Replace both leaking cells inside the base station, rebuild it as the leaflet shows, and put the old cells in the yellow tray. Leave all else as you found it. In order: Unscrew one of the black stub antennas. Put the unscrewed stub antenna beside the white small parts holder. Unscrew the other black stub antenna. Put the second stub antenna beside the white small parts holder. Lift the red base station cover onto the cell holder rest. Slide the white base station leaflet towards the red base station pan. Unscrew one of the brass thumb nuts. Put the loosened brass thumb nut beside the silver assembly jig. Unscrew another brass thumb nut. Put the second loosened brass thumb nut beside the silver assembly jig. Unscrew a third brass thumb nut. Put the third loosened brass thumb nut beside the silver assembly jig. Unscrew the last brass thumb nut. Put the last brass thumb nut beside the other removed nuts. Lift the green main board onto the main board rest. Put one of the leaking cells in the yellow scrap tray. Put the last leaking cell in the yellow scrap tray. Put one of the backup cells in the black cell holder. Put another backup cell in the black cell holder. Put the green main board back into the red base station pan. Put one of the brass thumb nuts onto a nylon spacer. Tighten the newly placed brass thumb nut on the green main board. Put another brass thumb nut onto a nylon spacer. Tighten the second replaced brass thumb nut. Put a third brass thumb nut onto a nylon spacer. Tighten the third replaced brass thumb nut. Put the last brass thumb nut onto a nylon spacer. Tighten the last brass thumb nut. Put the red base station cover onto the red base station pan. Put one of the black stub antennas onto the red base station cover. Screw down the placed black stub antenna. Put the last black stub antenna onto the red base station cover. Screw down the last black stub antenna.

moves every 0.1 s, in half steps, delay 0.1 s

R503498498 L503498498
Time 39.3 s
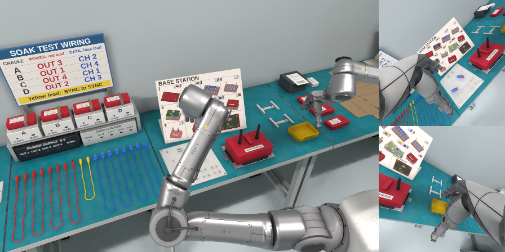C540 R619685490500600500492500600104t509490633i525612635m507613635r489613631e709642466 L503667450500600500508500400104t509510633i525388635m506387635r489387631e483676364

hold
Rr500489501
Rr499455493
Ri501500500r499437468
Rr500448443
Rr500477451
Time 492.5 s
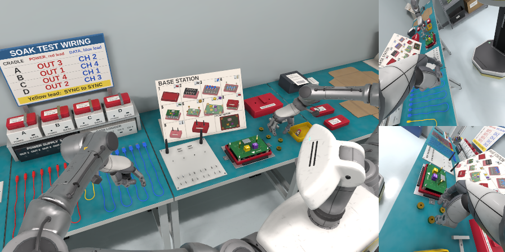C540 R603730515500600500400500497030t515527634i526574635m507574635r489543571e680644458 L443686401488599492420486441000t527415602i531381631m506456570r489459563e433620307

R517516502
hold
hold
hold
hold
R499512498
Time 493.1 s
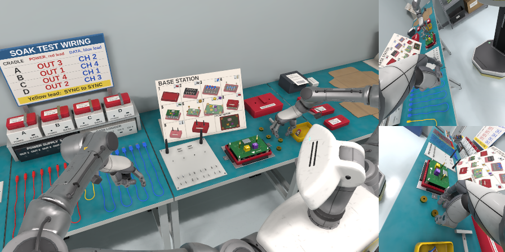C540 R605732516500600500400500498030t515527634i526574635m507574635r489543571e680645458 L443686401488599492420486441000t527415602i531381631m506456570r489459563e433620307

R499526498
R499530498
R500524497
R500520497
R500516497
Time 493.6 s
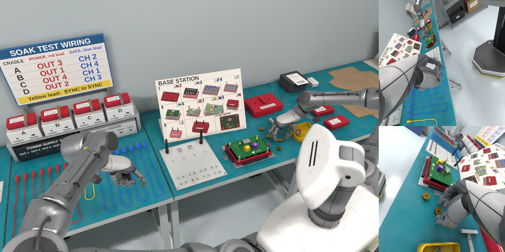C540 R605739516500600500400500498030t515527634i526574635m507574635r489543571e679648459 L443686401488599492420486441000t527415602i531381631m506456570r489459563e433620307

R500508497
hold
hold
Rt500501500i500498500m500498500
Rt501504500i500495500m500495500
hold
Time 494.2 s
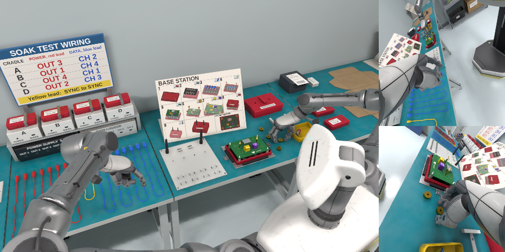C540 R605740515500600500400500498027t515529634i526572635m507572635r489543571e678648460 L443686401488599492420486441000t527415602i531381631m506456570r489459563e433620307

Rt501504500i500495500m500495500
Rt501503500i500495500m500495500
Rt500503500i500495500m500495500
Rt501504500i500494500m500495500
Rt500499500i500494500m500500499
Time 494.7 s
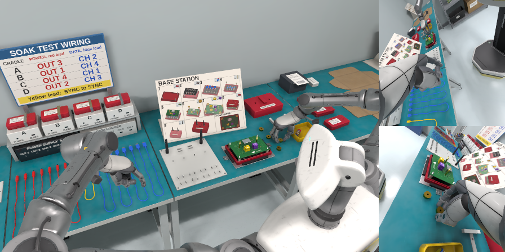C540 R605740515500600500400500498016t516533634i526565636m507565636r489543571e678648460 L443686401488599492420486441000t527415602i531381631m506456570r489459563e433620307

Rt500503499i499498499m500498499
Rt501509498i499497498m500496498r500500498
Rt501515496i499496498m500494498r500500497
Rt501511497m500495498r500500497
Rt501510497r500500497
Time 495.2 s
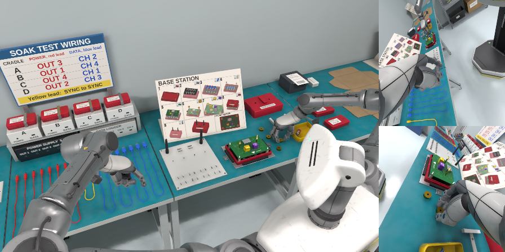C540 R605740515500600500400500498014t516534634i526564635m507565635r489543569e678648460 L443686401488599492420486441000t527415602i531381631m506456570r489459563e433620307

Rt501509497r500500497
Rt501509497r500500497
Rt501509497r500500497
Rt501510498r500501497
R499490498t501510498r500501497
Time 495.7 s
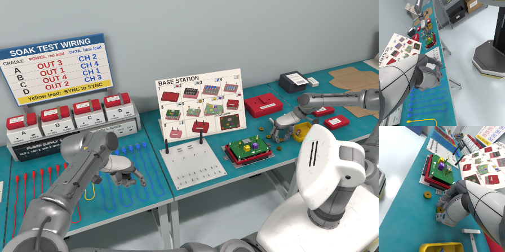C540 R605740515500600500400500498014t516534634i526564635m507565635r489544564e678648460 L443686401488599492420486441000t527415602i531381631m506456570r489459563e433620307

R499482498t501510498
R502474499t501510497r500501498
R500468497t501509497
R499468498t501509497r500502499
R500472497t500509497
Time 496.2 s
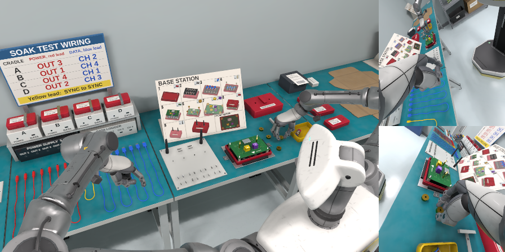C540 R605734516500600500400500498014t516534634i526564635m507565635r489546561e679646458 L443686401488599492420486441000t527415602i531381631m506456570r489459563e433620307

R502484499498500501500t500509498
Rt500509498
Rt500509498
R500498497t501510497
R499494496t501510497
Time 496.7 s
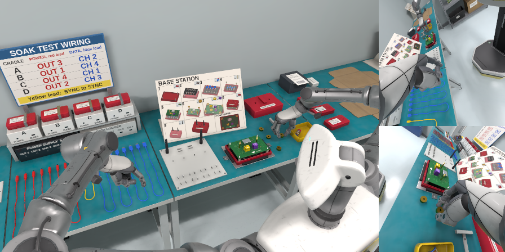C540 R605732516500600500400500498014t516534634i526564635m507565635r489546561e680645458 L443686401488599492420486441000t527415602i531381631m506456570r489459563e433620307

R493472491t501510497
R484450482500494500500t500509498
R474436472500470500500t500509498
R467440465500442500500t500509498e472494522
R467458467500418500500t501511497i499494498m500494498e451504541
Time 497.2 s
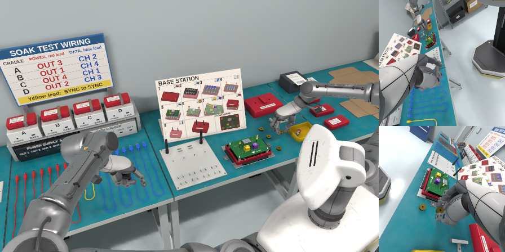C540 R600721511500600500403500477014t516534634i526564635m507565635r489547561e679643458 L443686401488599492420486441000t527415602i531381631m506456570r489459563e433620307

R470480470499406498500t501513497
R474494472499402498500t501514496i498493498m500493498
R476498473499400498500t501514496m499493497
R478498474497400500500t501513496
R475498474499400498500t501513496e417520546
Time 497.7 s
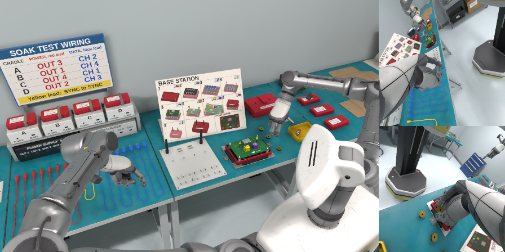C540 R594719504499600500454500411014t516534634i526564636m506564635r489547561e663648470 L443686401488599492420485441000t527415602i531381631m506456570r489459563e433620307

R475500474499400498500t501513496i499493497e419514540
R475498474499400498500t501513496e425512533
R475498474499402498500t501513496e431516528
R475500474500402497500t501513496e436504522
R478506474502406499500t501513496e437476516
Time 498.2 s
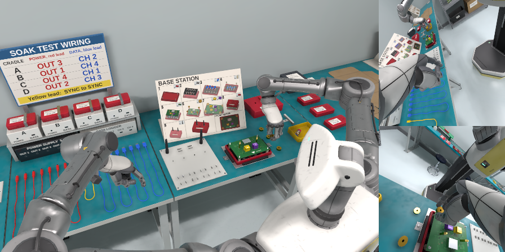C540 R587719498499600500539500408013t516534634i526563635m506564635r489547561e646651478 L443686401488599492420486441000t527415602i531381631m506456570r489459563e433620307

R480510478500416497500t500513496e443470511
R488518484500444497500t500513496
R494526492500472500500t500513496
R500522497500490500500t500513496
Rt500509498i499496499m500496499
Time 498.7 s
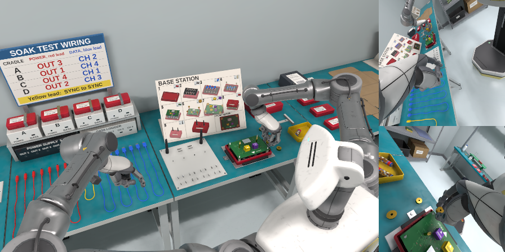C540 R584723495500600500575500433013t516534634i526563635m506564635r489547561e639648480 L443686401488599492420486441000t527415602i531381631m506456570r489459563e433620307

Rt500509498
Rt500509497m500495498
Rt500509497i499495498
Rt500509497
Rt500509498
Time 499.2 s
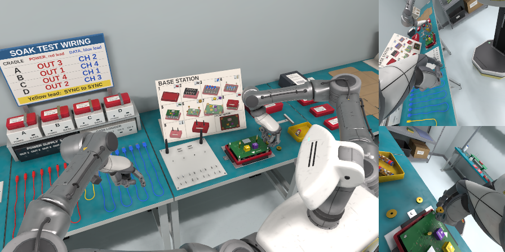C540 R584724495500600500575500434014t516534634i526564635m506564635r489547561e639649480 L443686401488599492420486441000t527415602i531381631m506456570r489459563e433620307

Rt500509498
R502500499t500510498
R503508498t500510497i499496499
R504518499t500510497
R504522499t500510497
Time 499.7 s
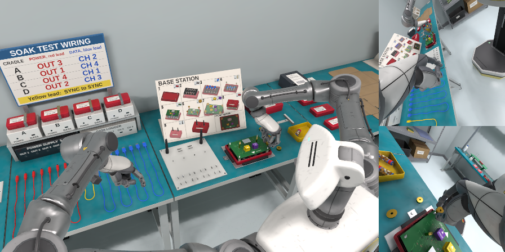C540 R584725495500600500575500434014t516534634i526564635m506564635r489547561e639649480 L443686401488599492420486441000t527415602i531381631m506456570r489459563e433620307

R504520499t499509498i499495499
R504514499t499509498
R502510499t499509497
R502508499t499510497
R502508499t499510497
